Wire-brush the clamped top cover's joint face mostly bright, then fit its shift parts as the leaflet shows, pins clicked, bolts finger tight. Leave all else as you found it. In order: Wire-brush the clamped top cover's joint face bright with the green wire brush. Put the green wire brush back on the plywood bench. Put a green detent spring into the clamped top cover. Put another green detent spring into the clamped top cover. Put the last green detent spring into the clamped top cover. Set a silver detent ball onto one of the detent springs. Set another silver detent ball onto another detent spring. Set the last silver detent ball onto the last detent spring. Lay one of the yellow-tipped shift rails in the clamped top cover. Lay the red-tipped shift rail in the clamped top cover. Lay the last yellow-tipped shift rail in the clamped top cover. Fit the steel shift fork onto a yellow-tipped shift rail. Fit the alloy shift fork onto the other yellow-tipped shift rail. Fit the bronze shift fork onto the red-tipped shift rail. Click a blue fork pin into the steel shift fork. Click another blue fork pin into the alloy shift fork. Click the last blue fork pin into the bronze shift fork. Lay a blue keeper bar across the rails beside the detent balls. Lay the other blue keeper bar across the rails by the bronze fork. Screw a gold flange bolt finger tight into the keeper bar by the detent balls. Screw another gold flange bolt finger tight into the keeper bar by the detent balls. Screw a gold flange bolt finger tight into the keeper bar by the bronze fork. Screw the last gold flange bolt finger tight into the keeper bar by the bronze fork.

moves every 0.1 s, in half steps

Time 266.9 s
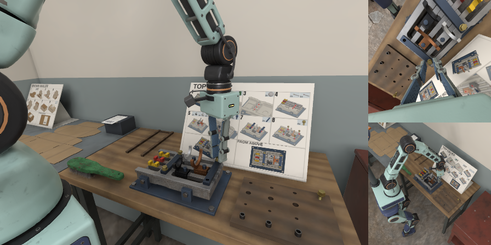C520 R523570374500600500440500580022e474436338

R500500500501386502500
R500500500501386502500
R500500500501386502500
R500500500500386500500
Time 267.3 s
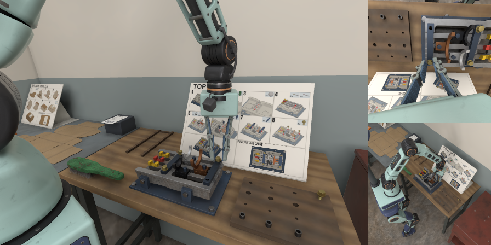C520 R523570374500600500400500507022e480436332

R500500500502386499500
R500502500501386502500
R500502500501386502500
R501500502501386502500
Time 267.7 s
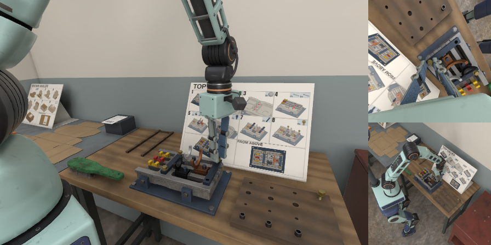C520 R523570374500600500431500428022e485437327

R500498500503386501500e519504479
R502500499502386499500
R500502500500384500500
R500500500501386502500
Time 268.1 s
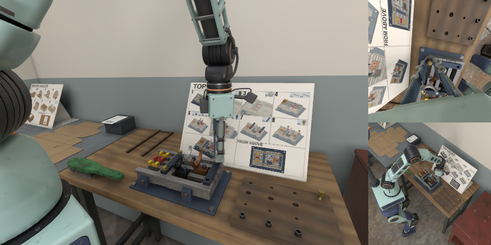C520 R523570374500600500509500400022e489438322

R500500500501386502500
R500500500502394499486
R500500500502434499500
R500500500500476500500
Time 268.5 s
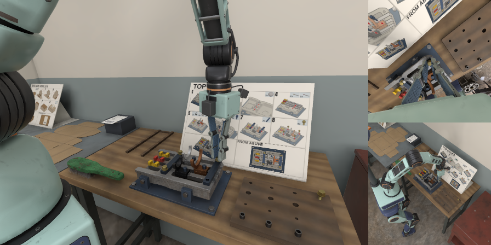C520 R523570374501600500566500424012e494440317

hold
R502500499500508500500
R502500499500548500496
R502500499500592500500
